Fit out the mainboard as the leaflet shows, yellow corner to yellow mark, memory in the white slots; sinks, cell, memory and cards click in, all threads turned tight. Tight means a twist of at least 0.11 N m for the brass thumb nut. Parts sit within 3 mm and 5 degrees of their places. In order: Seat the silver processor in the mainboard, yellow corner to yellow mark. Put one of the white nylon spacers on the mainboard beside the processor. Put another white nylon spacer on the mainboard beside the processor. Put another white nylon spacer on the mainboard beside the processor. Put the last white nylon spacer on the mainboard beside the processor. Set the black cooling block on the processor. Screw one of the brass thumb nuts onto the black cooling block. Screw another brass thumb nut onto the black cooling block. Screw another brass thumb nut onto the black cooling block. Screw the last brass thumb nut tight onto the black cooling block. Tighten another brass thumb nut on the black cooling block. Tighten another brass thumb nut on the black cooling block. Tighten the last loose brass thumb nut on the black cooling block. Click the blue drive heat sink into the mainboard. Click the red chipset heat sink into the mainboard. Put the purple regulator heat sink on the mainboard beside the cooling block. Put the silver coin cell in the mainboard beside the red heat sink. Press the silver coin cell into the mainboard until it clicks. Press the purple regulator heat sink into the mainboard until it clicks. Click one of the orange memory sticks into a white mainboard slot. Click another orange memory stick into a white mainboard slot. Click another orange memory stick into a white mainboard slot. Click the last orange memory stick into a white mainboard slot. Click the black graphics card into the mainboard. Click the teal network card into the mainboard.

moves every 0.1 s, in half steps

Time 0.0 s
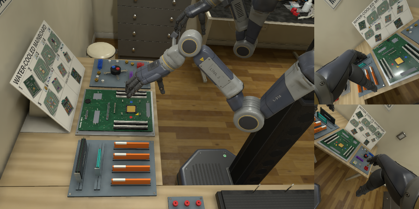C546 R548632490500600500400500490096t515488623i521606624m504606625r487607622l472604602e615645495 L504646405500600500600500510096t515512623i521394624m504394625r487393622l472396602e589639380

R502500498 L502498498
hold
L500496498
R504498500 L498492496502504502500
L494486492502506504500e490496488
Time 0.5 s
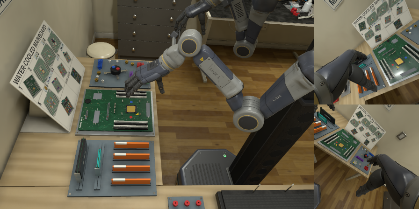C546 R548632490500600500400500490096t515488623i521606624m504606625r487607622l472604602e615645495 L503645404499600501600501508096t515512623i521394624m504394625r487393622l472396602e588639380

L490480488502506504500e486494480
L488474484504508504500e482492478
L486470480504512506500e480492474
L486466476504514506500e480490468
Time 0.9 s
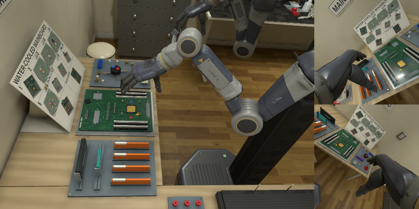C546 R548632490500600500400500490096t515488623i521606624m504606625r487607622l472604602e615645495 L500639401496600503600504500096t515512623i521394624m504394625r487393622l472396602e585638375

L486460472502516508500e478486462
L488458466502516508500e480486456
L490458460500518508500e482484450
L492460456498520510500e486482442
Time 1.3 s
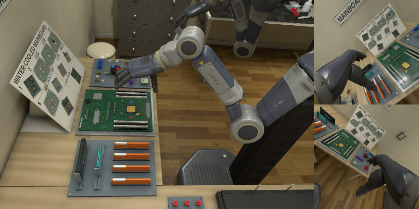C546 R548632490500600500400500490096t515488623i521606624m504606625r487607622l472604602e615645494 L497630393490599504599510487096t515512623i521394624m504394625r487393622l472396602e580635366

L496460452498520510500e490482436
L504462448496520508500e496480430
L510466444494522508500e502476426
L516472440492522506500e510476424
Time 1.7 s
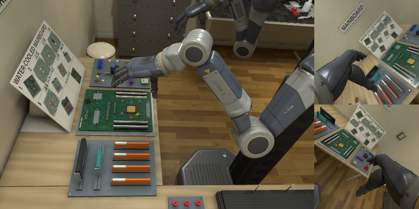C546 R548632490500600500400500490096t515488623i521606624m504606625r487607622l472604602e615645495 L497623381484599502594516471096t515512623i521394624m504394625r487393622l472396602e579630351

L524478438490522504500e518474422
L530484436490520502500e528472422
L534490436492518500500e536472424
L542496438492518498500e544472426
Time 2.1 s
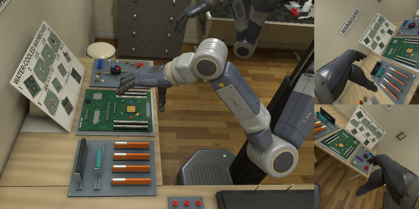C546 R548632490500600500400500490096t515488623i521606624m504606625r487607622l472604602e615645494 L503620367483599498589514456096t515512623i521394624m504394625r487393622l472396602e585625334

R502500500 L548502440492518496500e552472430
L552506442494516494500e558470436
L556510446496514492500e562470444
L560514450496512492500e564472452
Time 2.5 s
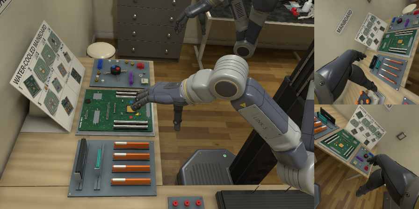C546 R548632489500600500400500490096t515488623i521606624m504606625r487607622l472604602e615645494 L515622354487599495583508445096t515512623i521394624m504394625r487393622l472396602e598618319

L560514456498512490500e564474458
L560514462500510490500e562474466
L558514466502508490500e560474472
L554514472504506490500e558476478
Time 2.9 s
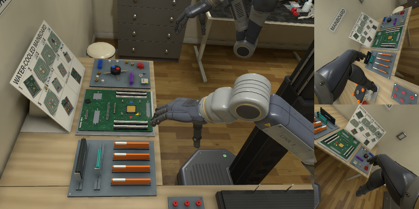C546 R548632490500600500400500490096t515488623i521606624m504606625r487607622l472604602e615645495 L528626346494600496579503439096t515512623i521394624m504394625r487393622l472396602e613613312

L550512476504504492500e552478484
L546510482504504492500e546482488
L540510486504504494500e536484492
L530506490502502494500e530488494
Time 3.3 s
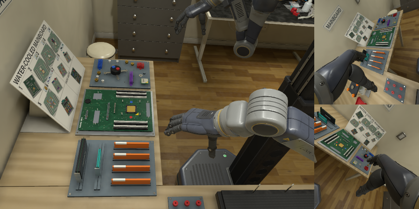C546 R548632489500600500400500490096t515488623i521606624m504606625r487607622l472604602e615645495 L537628342499600499578500437096t515512623i521394624m504394625r487393622l472396602e624609309

L522504494502500496500e520490496
L516502498502500498500e514494498
hold
hold
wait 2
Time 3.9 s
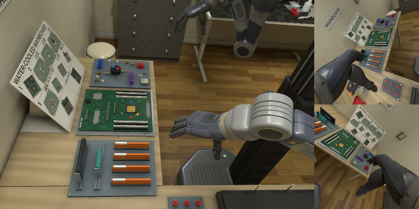C546 R548632490500600500400500490096t515488623i521606624m504606625r487607622l472604602e615645495 L540629341500600500577500437096t515512623i521394624m504394625r487393622l472396602e627608308

L502498500
L504498500
L504498502
hold
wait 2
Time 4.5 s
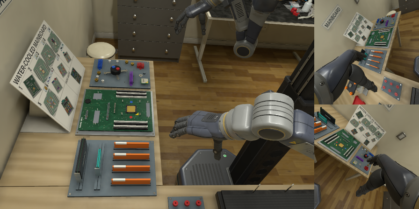C546 R548632489500600500400500490096t515488623i521606624m504606625r487607622l472604602e615645495 L540628341500600500578500437096t515512623i521394624m504394625r487393622l472396602e627608308

B504498500
B513494499
B526489498
B538484497
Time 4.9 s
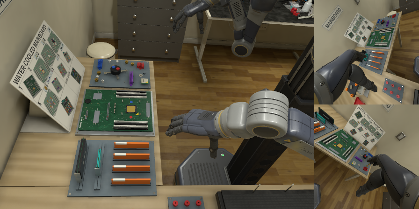C546 R544632491499600500400499490096t515488623i521606624m504606625r487607622l472604602e609645497 L536628343499600500577501437096t515512623i521394624m504394625r487393622l472396602e621608310

B546481496
B550479495
B551479495
B547480496
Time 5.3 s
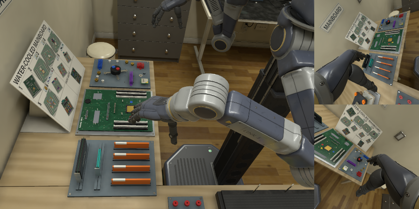C546 R520633500501600500400500492096t515488623i521606624m504606625r487607622l472604602e588645504 L509629352500600500576500435096t515512623i521394624m504394625r487393622l472396602e597608317

B539483497
B529488498
B517493499
hold
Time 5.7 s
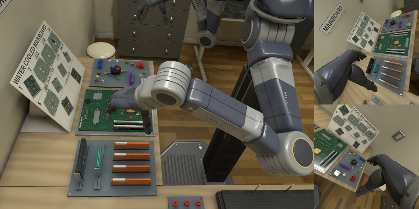C546 R506633506501600500400501493096t515488623i521606624m504606625r487607622l472604602e575645508 L495629357500600500576499435096t515512623i521394624m504394625r487393622l472396602e583608322

hold
hold
hold
hold
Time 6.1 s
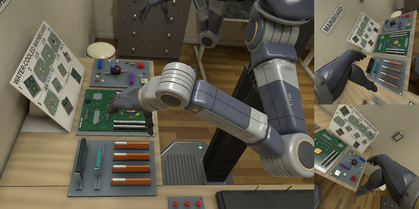C546 R508632505500600500400500493096t515488623i521606624m504606625r487607622l472604602e575645509 L497628356500600500576500435096t515512623i521394624m504394625r487393622l472396602e582608322

hold
hold
hold
hold
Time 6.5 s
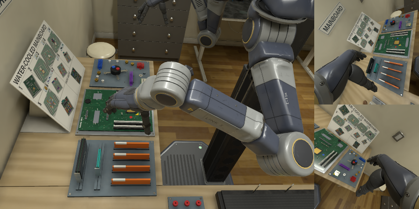C546 R507632505500600500400500493096t515488623i521606624m504606625r487607622l472604602e575645509 L495629357500600500576500435096t515512623i521394624m504394625r487393622l472396602e582608322

hold
R502502502 L502502502
R500512502e500510502 L500510502e498510500
R500526502e498526506 L500524502e498524498
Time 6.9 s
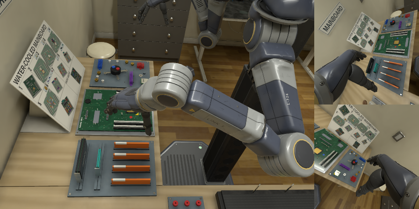C546 R507633505500600500400500493096t515488623i521606624m504606625r487607622l472604602e575646508 L496630357500600500576500435096t515512623i521394624m504394625r487393622l472396602e582609322

R502538502e500540500 L502538502e498538500
R504548500e501546474 L502546502e500546502
R504552500e503548466 L502548500e502548504
R502548500e501544480 L502546500e500546502
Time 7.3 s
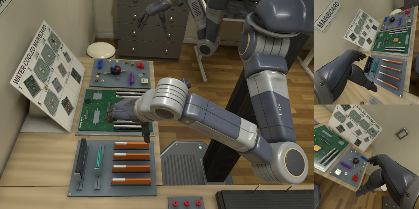C546 R507644505500600500400500493096t515488623i521606624m504606625r487607622l472604602e575655503 L496640357500600500576500435096t515512623i521394624m504394625r487393622l472396602e583618323

R502542502e500542498 L502542502e500542500
R502538502e498540510 L502538502e500540498
R502540502e500540506 L502538502e500540500
R502540502e500540500 L502538502e498540500
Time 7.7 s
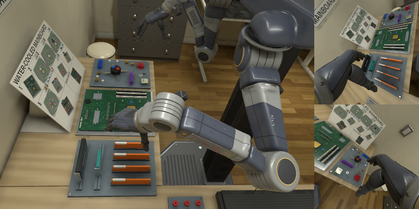C546 R507653505500600500400500493096t515488623i521606624m504606625r487607622l472604602e575665503 L496649357500600500576500435096t515512623i521394624m504394625r487393622l472396602e583628323

R502540502e500540498 L502538502e498540500
R502538500e500540504 L502538502e498540500
R502534500e499536522 L502532502e498536498
R504522502e497528544 L502520502e496528494
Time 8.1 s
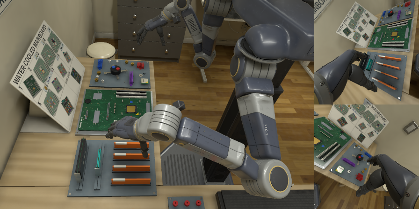C546 R507661505500600500400500492096t515488623i521606624m504606625r487607622l472604602e575673505 L496658357500600500576500435096t515512623i521394624m504394625r487393622l472396602e583636323

Re497514532 L502508502
hold
hold
R500502500
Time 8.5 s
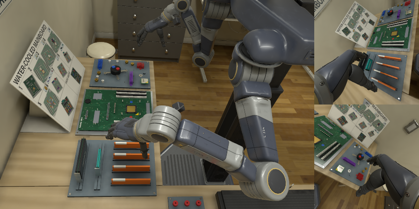C546 R507662505500600500400500493096t515488623i521606624m504606625r487607622l472604602e575675509 L496659357500600500576500435096t515512623i521394624m504394625r487393622l472396602e582638322

hold
hold
R502500502i499500500m500491500r500498500
Ri497500500m500470494r500475500l501490505
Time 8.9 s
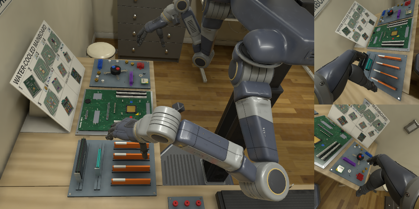C546 R507663505500600500400500493096t515488623i520606624m504600625r487604622l472604602e575675509 L496659357500600500576500435096t515512623i521394624m504394625r487393622l472396602e582638322

Ri495500500m501448474r501445484l504460505
Ri495500500m502451454r502442458l507438483
Rm502472458r502464448l506450456
Rr501489464l503478457
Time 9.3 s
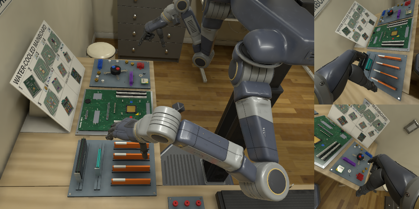C546 R507663505500600500400500493072t515488623i515605624m506544576r490540570l479538569e575675509 L496659357500600500576500435096t515512623i521394624m504394625r487393622l472396602e582638322

Rl500499478
Rr501500496l500500494
Rl501500498
Rr500500499l501500498
Rl501500498
Rt500502500i500496501l500501498
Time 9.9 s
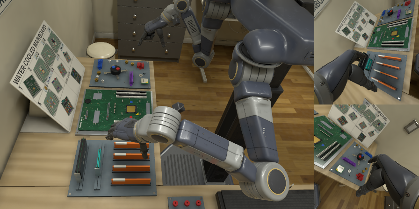C546 R507663505500600500400500493072t515488623i515605624m506544575r490540566l479538561e575675509 L496659357500600500576500435096t515512623i521394624m504394625r487393622l472396602e582638322

R502506498500492500500t500510501i500484501
R500514492500480500500t500513501i500483497e497508458
R498526486500464500500t500513498i500487492e492510434
R495538478500450500500t500512492i501488483e494508434
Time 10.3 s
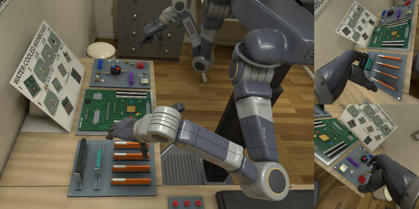C546 R506667502500600500404500473046t515503623i515585619m506544575r490540566l479539560e574676500 L496659357500600500576500435096t515512623i521394624m504394625r487393622l472396602e582638322

R495542476500446500500t500514484i500496492
R495542476500444500500t500510486i500497493 L502498502
R497542478500444500500t499503499i500497499m500500499l500500499
R497542476500444500500t499497502i500499499
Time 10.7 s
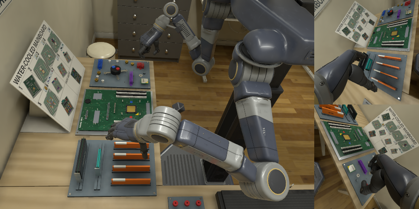C546 R505676497501600500424501435032t515514612i516578610m506544574r490540566l479539560e573677495 L496659357500600500576500435096t515512623i521394624m504394625r487393622l472396602e582638322

R495542476498444502500t500501499i500499500
R495542476498442502500t501510495i501493498m500500498r500501498l500500498
R495542478500444500500t501517494i502486496m500500497r500500497l501500497
R495542478500444500500t501515496i502486496m500500497r500500497
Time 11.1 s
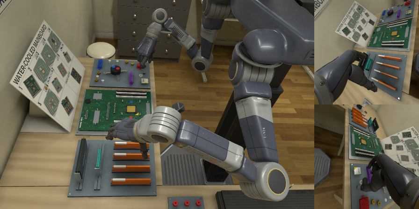C546 R504686491501600500458500409015t516526607i517568607m506544571r490540564l479539557e573676501 L496659357500600500576500435096t515512623i521394624m504394625r487393622l472396602e582638322

R495542476500444500500t500493499i499508500m500500502r500500502l500500502e488492558
R495542476500446500500r500500502l500500502e482488559
R495542478498450500500r500500502e479488549
R497542482498454502500l500500501e477488539
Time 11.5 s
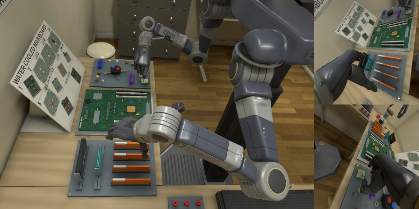C546 R502696486501600500498500400030t516517607i516578608m506544574r490540566l479539559e569674513 L496659357500600500576500435096t515512623i521394624m504394625r487393622l472396602e582638322

R498536488500470502500
R500526496
R502514500500498500500
hold
